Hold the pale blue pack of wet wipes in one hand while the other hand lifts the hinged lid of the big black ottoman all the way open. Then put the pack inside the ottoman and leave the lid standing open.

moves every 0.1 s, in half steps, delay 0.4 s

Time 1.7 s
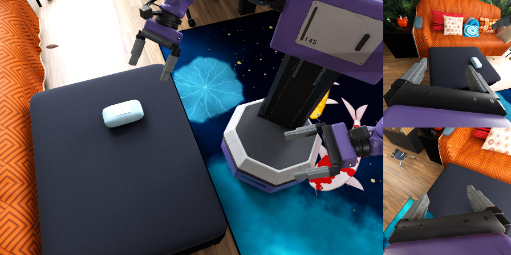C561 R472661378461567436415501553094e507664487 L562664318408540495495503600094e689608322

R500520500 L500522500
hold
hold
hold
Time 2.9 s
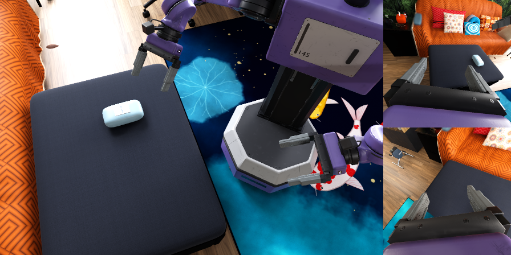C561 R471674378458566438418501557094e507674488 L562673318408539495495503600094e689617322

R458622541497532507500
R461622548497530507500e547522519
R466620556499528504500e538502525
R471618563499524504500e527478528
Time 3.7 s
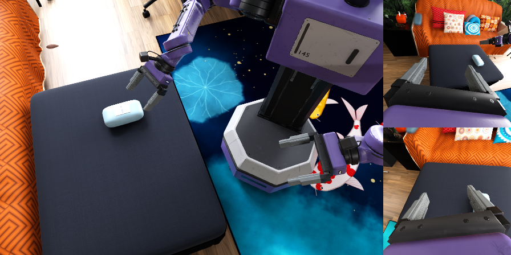C561 R457710389436562454441499581094e520679495 L562673318408540495495503600094e689617322

R486610579498516502500e499480508
R486610579498516502500e503494504
R486610579498516502500e502504500
R488608579498516502500e501512496
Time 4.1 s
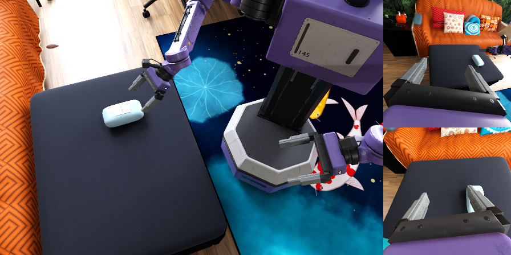C561 R453729402430560461451499587094e522673499 L562673318408539495495503600094e689617322

R489604574500516500500e497514492
R490596570500514500500e498518490
R490578556500512502500e497516490
R493560546498508502500e493510491
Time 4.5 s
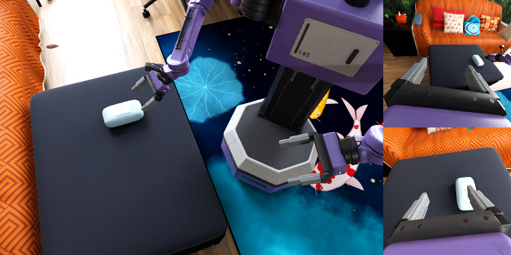C561 R451748416426558467460500592094e522674498 L562673318408540495495503600094e689617322

R496536527
R498518512500502500500
hold
hold
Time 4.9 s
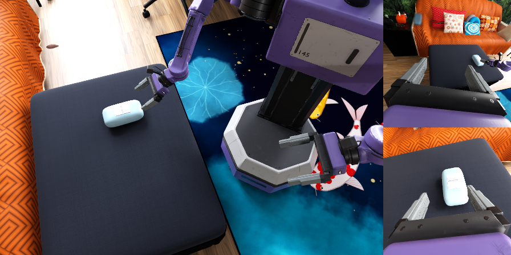C561 R449764428423558473467500595094e522678496 L562673318408540495495503600094e689617322

hold
hold
R500504500
hold
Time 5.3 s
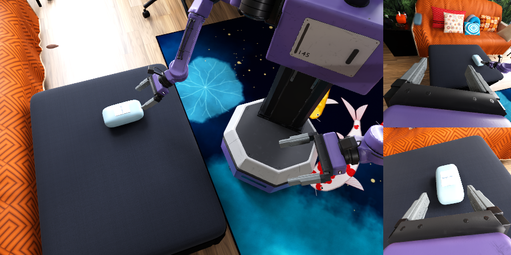C561 R448767430422557474469500595094e522678496 L562673318408539495495503600094e689617322

hold
hold
R498522502
R496540503500498500500e492514487
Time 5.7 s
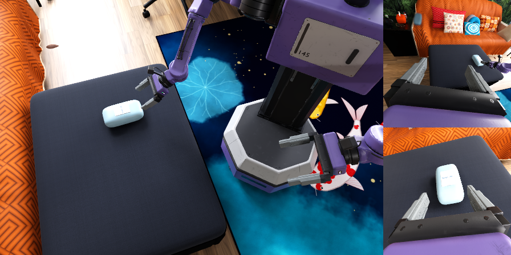C561 R448767430422557474469500595094e522678496 L562673318408540495495503600094e689617322

R490560502500496500500e484522476
R482566501e488532472
R475566496500496498500e493542467
R469562493e486540464
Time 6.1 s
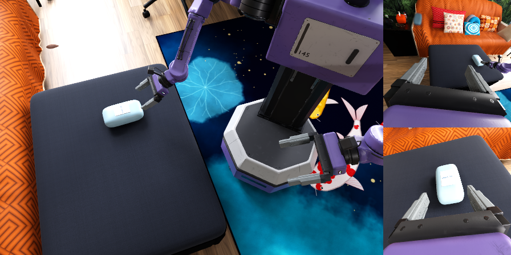C561 R448769430422557474469500595094e522680495 L562673318408539495495503600094e689617322

R464552487e476528459
R457544486e473526458
R455532485
R453526485
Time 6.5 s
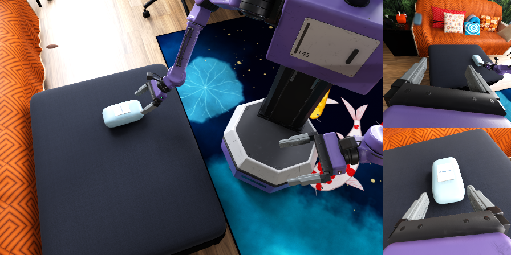C561 R445780430423557472466500594094e520687489 L562673318408540495495503600094e689617322

R459518486
R464514487
R474510492
R483508495
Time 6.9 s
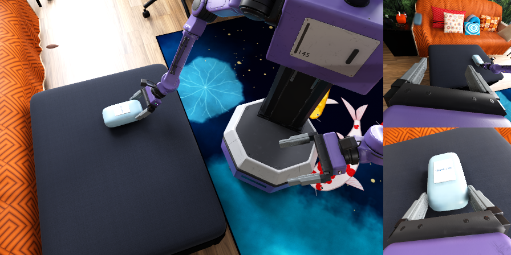C561 R437787427423557472466500594094e517693481 L562673318408540495495503600094e689617322

R491506497
hold
hold
R500502500500500500460
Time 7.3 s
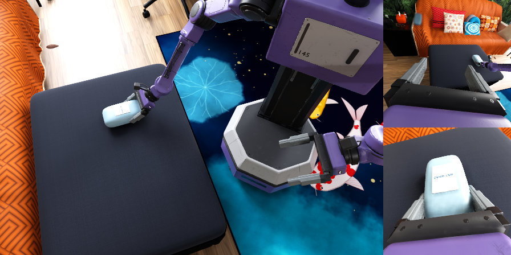C561 R431789425423558472466500594094e515695477 L562673318408540495495503600094e689617322

R500502500500500500460
R500502500500500500490
R500502500500500500490
R500502500500500500490
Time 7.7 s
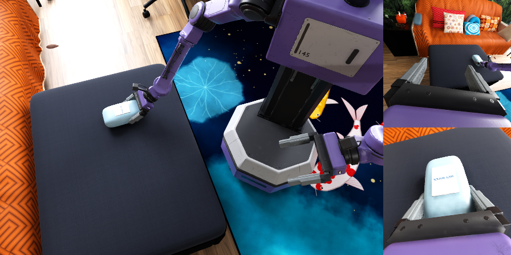C561 R431789425423558472466500594090e515695476 L562673318408540495495503600094e689617322

hold
hold
hold
hold
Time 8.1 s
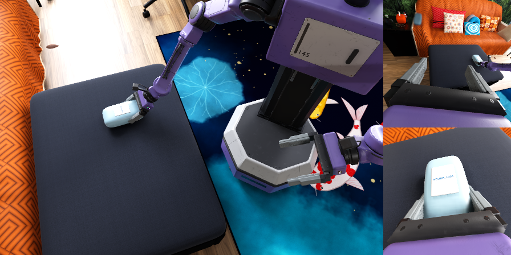C561 R431789425423558472466500594088e515695476 L562673318408540495495503600094e689617322

R500484502 L502504502500504500500
R503462504 L505506503500506498500
R505430503500500502500 L507508503500510498500
R510408500500498502500 L509510503500512498500
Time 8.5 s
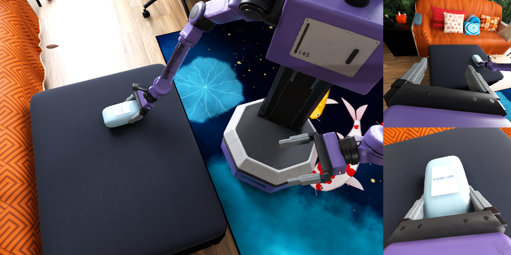C561 R431789425423558472466500594088e515695476 L562673318408540495495503600094e689617322

R525392490500492502500 L509512503500514498500
R543388477500486502500 L509514505499516496500
R568402457498476500500 L511516506497518496500
R587420444498466500500 L513518506497520496500
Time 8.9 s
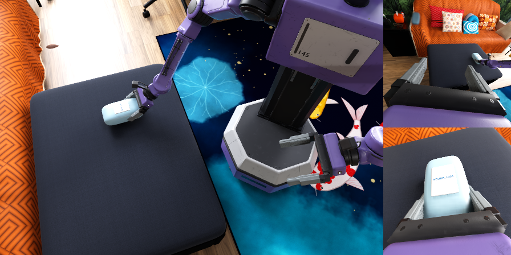C561 R431781426423558473466500594088e511685483 L562674319409540499500503600094e690619322

R601444434498460502500 L515520506499520496500
R609458429498456502500 L515520506499522496500
R612468426498454502500 L513522506499522494500
R614472428498454502500 L515522506499520494500
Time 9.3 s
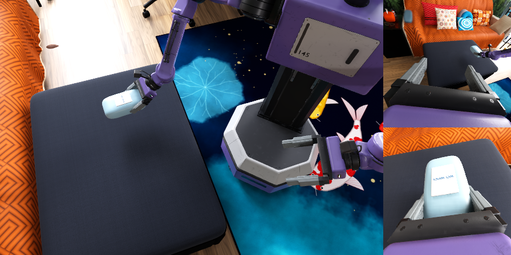C561 R440763421427558465457500590088e506667490 L564676320410542507510503599094e691622321

R614474428498454502500 L515522506497520494500
R616474428498454500500 L517522505497520496500
R616474428498452500500 L519524507499522496500
R617474430500452500500 L521526507499522496500
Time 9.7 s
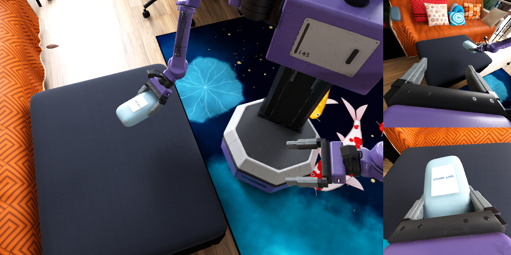C561 R459755409438558447435500576088e509663494 L566679320413545519523504597094e692625321

R617474430500454500500 L521528507499522496500
R619472431498454500500 L521528507497522496500
R619474431498454500500 L521530507499522494500
R619472431498454500500 L523530507499520494500e495516495
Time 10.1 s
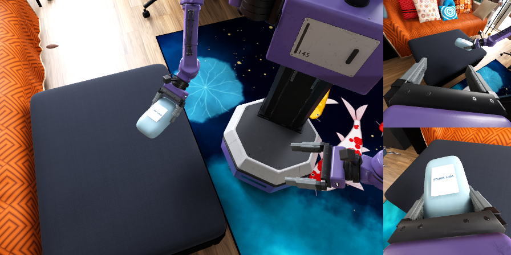C561 R479751397455558432417500555088e508661494 L569683322417548529535504594094e692628320

R619474431498454500500 L523534507499520494500
R619474431498452500500 L525534506499520496500
R619474433498452500500 L528536508497522496500
R618474436498454500500e413452339 L528538508499522496500
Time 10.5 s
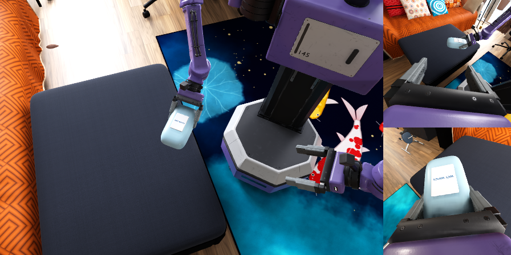C561 R500746385475558422405500531088e501659488 L573688323423550539547504588094e692630319

R618476436500454500500e421444314 L529540508499522494500
R622478435500454500500 L531542505499522494500
R624478437500454500500 L533542505497520494500
R622474439498454500500 L531540507497520496500
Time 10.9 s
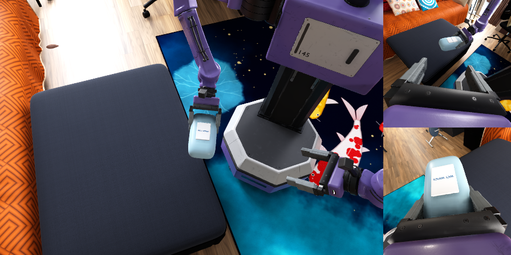C561 R521741374498557418400500503088e488654469 L578693324430552548558503582094e691634318

R621472441498454500500 L529538508499518496500
R617472442498454500500 L525534506499518496500
R611474443498456498500 L523530505499514496500
R601476446498460498500 L519526505499512496500
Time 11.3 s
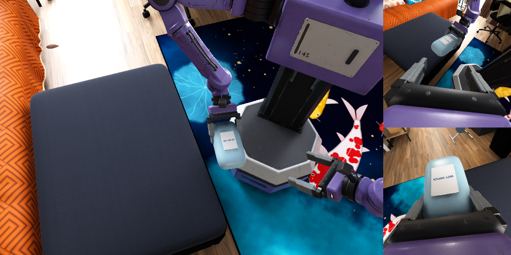C561 R542737362520558421403500476088e481648437 L583700325438555556568502573094e690636317

R582480457498466500500 L517522504500510498500
R562482466498474500500 L513518504500508498500
R533488479498484500500 L509512503
R513494490
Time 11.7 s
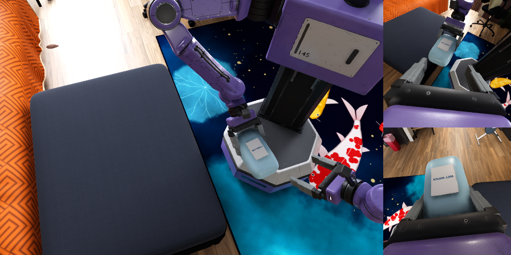C561 R562733352541557429413500450088e485644415 L588706326445556562575500566094e688637316

hold
hold
hold
hold
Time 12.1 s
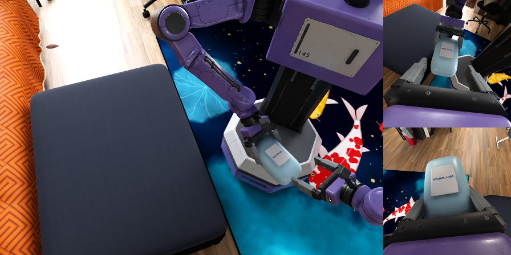C561 R573730347551557436422500438088e488642407 L590709327448557564578500563094e688638316

hold
L500518500498502500500
L498536500
L494556503
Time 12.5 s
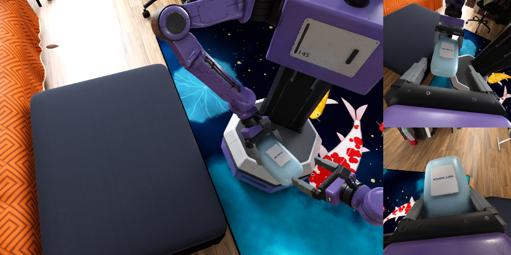C561 R573730347551557436422500438088e488642407 L590709327449557564578500563094e688638316

L489564510
L484564517e478534491
L480558525
L474550530
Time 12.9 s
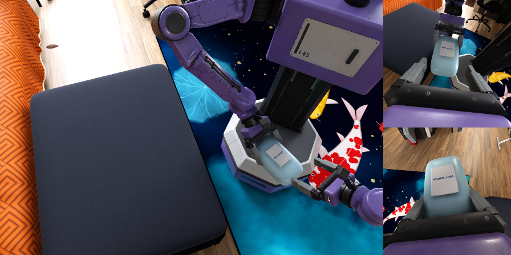C561 R573730347551557436422500438088e488642407 L590712327449557564578500562094e686640315

L471542535
L471532537
L471524537
L473518534
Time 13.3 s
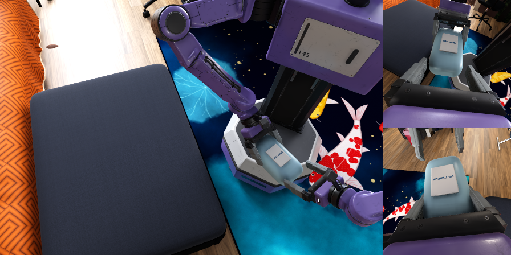C561 R573730347551557436422500438088e488642407 L587723330449557564578500562094e681646313

L476514530
L483510523
L488506516
hold
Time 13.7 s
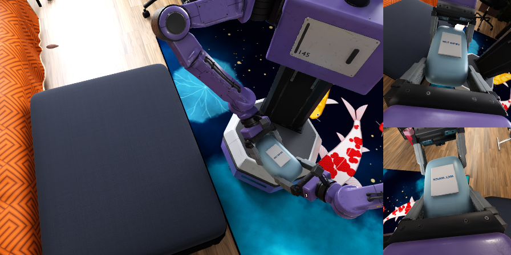C561 R573730347551557436422500438088e488642407 L581728336449557564578500562094e676648312

hold
L500502502
L500502502500500500460
L500502500500500500460
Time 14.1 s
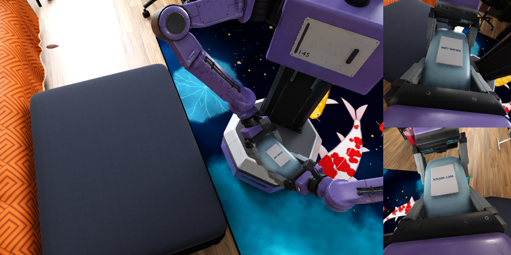C561 R573730347551557436422500438088e488642407 L578729340449558564578500562094e673649312

L500502500500500500460
L500502500500500500490
L500502500500500500490
L500502500500500500490
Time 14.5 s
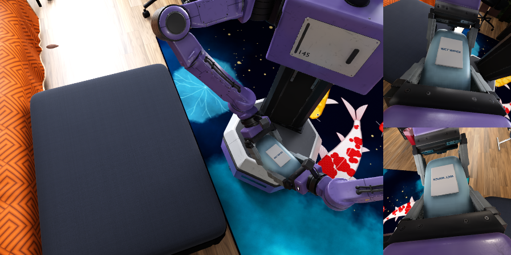C561 R573730347551557436422500438088e488642407 L578729340449558564578500562088e673649312

hold
hold
hold
hold
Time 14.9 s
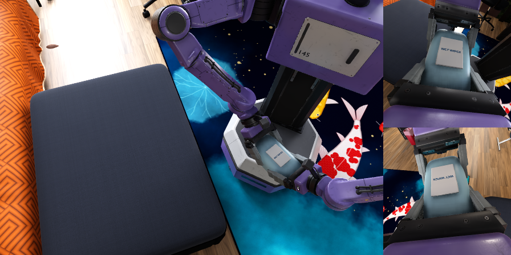C561 R573730347551557436422500438088e488642407 L578729340449557564578500562088e673649312

R502502500500500500510
hold
hold
hold
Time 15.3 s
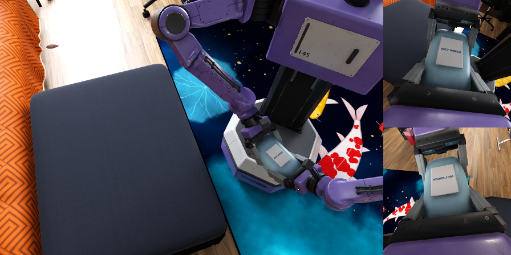C561 R573730347551557436422500438088e488642407 L578729340449557564578500562088e673649312

R493504509
R483504523
R466506542
R449508560
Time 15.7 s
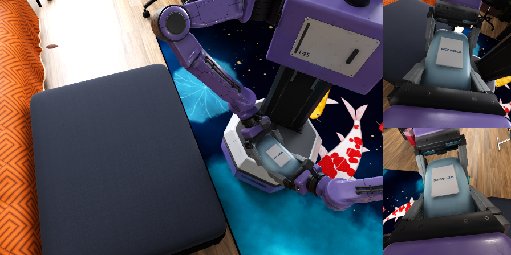C561 R573730347551557436422500438094e488642407 L578730340449558564578500562088e673649312

R435516575500506500500 L500500502
R424526582502512500500e474516646
R419542581504522499500
R418556571504532499500
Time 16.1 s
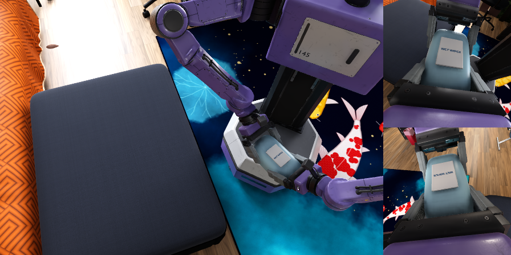C561 R569730351551557436422500438094e484643416 L578730340449558564578500562088e673649312

R418568561504540499500
R419574555504544499500
R421576551506544499500
R425574550506544501500
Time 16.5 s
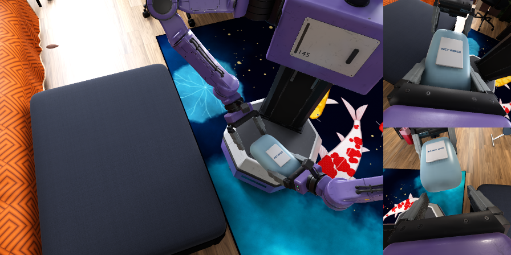C561 R556735365545558432417501445094e481648441 L578730340449558564578500562088e673649312

R426568548506544501500
R427562550504546501500
R429558551504546501500
R431552553504546499500
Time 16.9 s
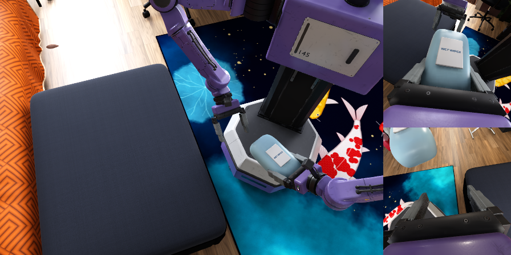C561 R542747375527559424405503468094e483654452 L578729340449558564578500562088e673649312

R433546555506544499500
R435540554506544499500
R436536556506546501500
R440534556506546501500
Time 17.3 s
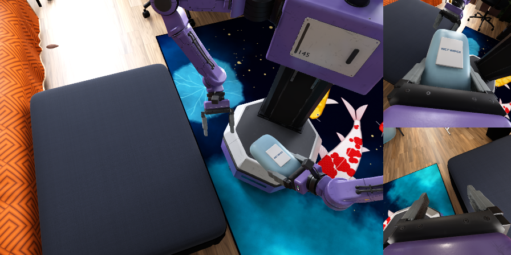C561 R529757383506562421400503495094e483657452 L578729340449558564578500562088e673649312

R440530558506546501500
R442526557504544501500
R442522559504544501500
R442520559504544501500
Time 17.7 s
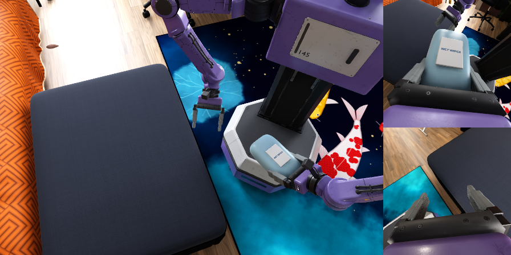C561 R517764393485564425403503522094e483660453 L578729340449558564578500562088e673649312

R446516559506544499500
R450514556506542499500
R457512551504536499500
R466510542504530501500
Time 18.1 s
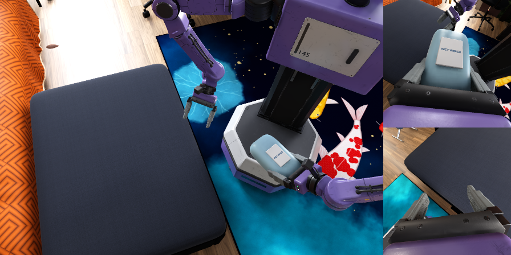C561 R507768403466566433412502547094e484661453 L578730340449558564578500562088e673649312

R476508528502520502500
hold
R497504505500504500500
hold
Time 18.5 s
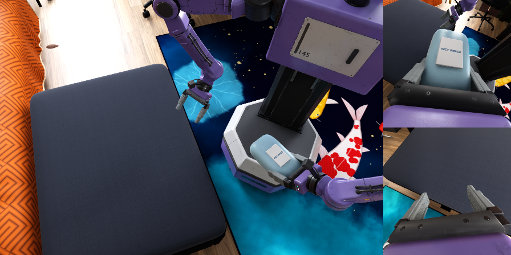C561 R498770413451568445426501567094e484661455 L578730340449558564578500562088e673649312

hold
R514518496500508500500
R527536490500518500500
R544556485500528500500
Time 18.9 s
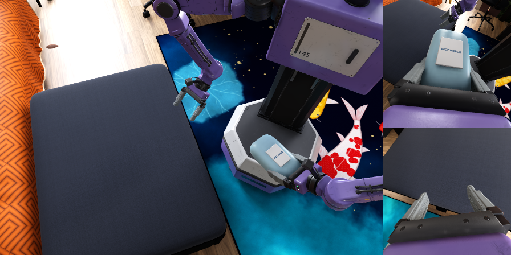C561 R496771415447568449431500572094e484662454 L578730340449558564578500562088e673649312

R556570481502536500500
R568580480502540500500
R570586479500542502500
R564594482500538502500
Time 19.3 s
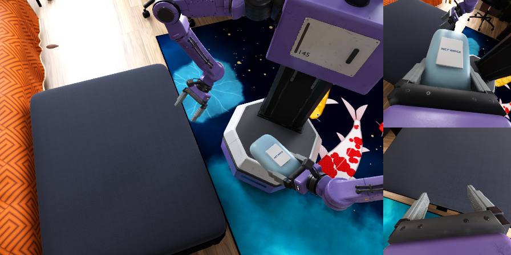C561 R499774414444568452435500576094e485669444 L578729340449558564578500562088e673648312

R552602484499532504500
R533604489499524506500
R515602492497514509500
R501594496497506509500
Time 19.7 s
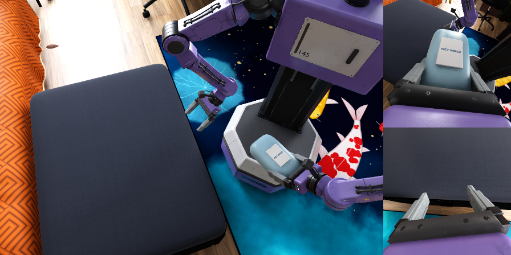C561 R509788411434567467455500589094e495688428 L578730340449558564578500562088e673648312

R493586497497502509500
R487576496497500507500
R483568493497500507500
R479554493
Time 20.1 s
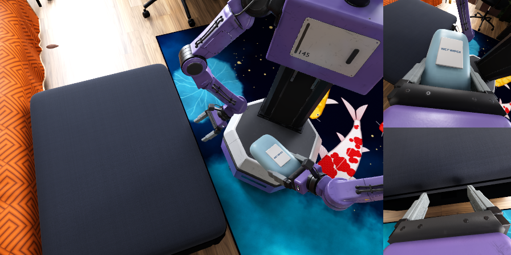C561 R515806409427564475468500595094e510703424 L578730340449558564578500562088e673648312

R479544493499500504500
R479532493
R483526493
R487516496500498502500
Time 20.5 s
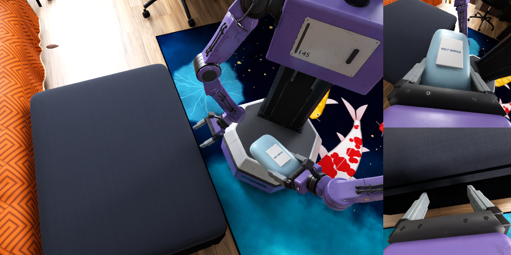C561 R512819408424559474468500595094e522711426 L578730340449558564578500562088e673649312

hold
R500504500500500500500
R500504500500500500460
R500504500500500500460
